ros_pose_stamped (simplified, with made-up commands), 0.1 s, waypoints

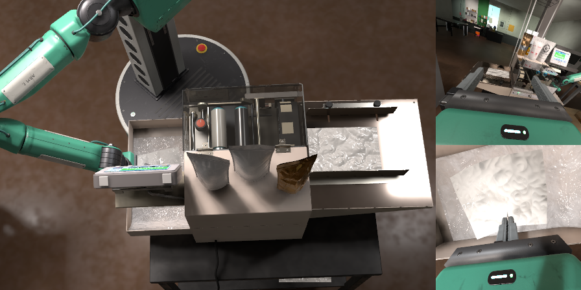R 332 -439 820, 20 20 -96, 72 -70 0, 2. L 424 329 1209, 69 -72 -7, -72 -69 11, 110. Camera 955 -613 2668, -27 21 -94, 73 69 -5
right_pose: {position: {x: 0.3319, y: -0.4391, z: 0.8203}, orientation: {x: -0.912, y: -0.384, z: -0.135, w: 0.055}}
right_gripper: {position: 0.0018}
left_pose: {position: {x: 0.4236, y: 0.3289, z: 1.2090}, orientation: {x: 0.687, y: -0.251, z: 0.610, w: 0.305}}
left_gripper: {position: 0.1100}

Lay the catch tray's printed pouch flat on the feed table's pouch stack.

right_pose: {position: {x: 0.3161, y: -0.4289, z: 0.8587}, orientation: {x: -0.912, y: -0.384, z: -0.135, w: 0.054}}
right_gripper: {position: 0.0031}
left_pose: {position: {x: 0.4234, y: 0.3282, z: 1.2094}, orientation: {x: 0.687, y: -0.251, z: 0.610, w: 0.304}}
